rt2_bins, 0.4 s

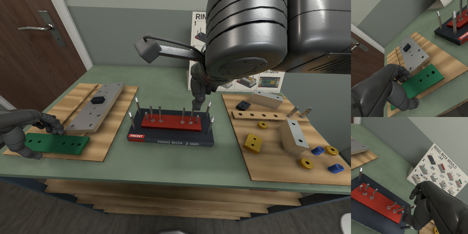R 488 -84 120, 8 -1 -100, 99 -14 9, 10, tips 18 29 106, 18 65 108, 6 43 74, -10 40 65, -22 39 59. L 436 318 35, 0 -1 -100, -99 14 0, 60, tips 15 -9 124, 21 -84 125, 4 -85 125, -12 -85 122, -28 -87 109. Base. Head -4 30. Camera 226 -6 337, 68 -7 -73, -7 -100 2

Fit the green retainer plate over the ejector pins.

0 128 128 128 128 128 128 229 128 128 128 128 128 128 128 128 128 128 128 128 129 128 129 127 128 124 128 128 128 95 128 128 128 128 128 128 128 128 128 128 128 128 128 128 128 128 128 128 128 128
